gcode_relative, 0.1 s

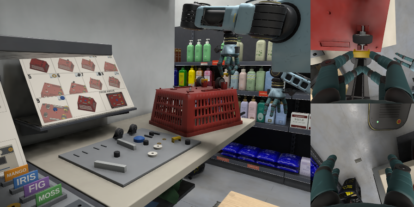R 334 -302 46, 0 0 -100, 0 100 0, 112, tips 19 -66 131, 19 66 131, -19 66 131, -19 -66 131. L 409 -4 262, 0 3 -100, 8 -100 -3, 30, tips 18 21 130, 19 -25 131, -19 -5 125, -19 5 125. Base. Camera -363 887 303, 84 -51 -17, -52 -85 0

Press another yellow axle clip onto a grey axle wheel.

T2 G91 G1 X0.0 Y0.0 Z0.0 A0.0 B0.0 C0.0 S14.8
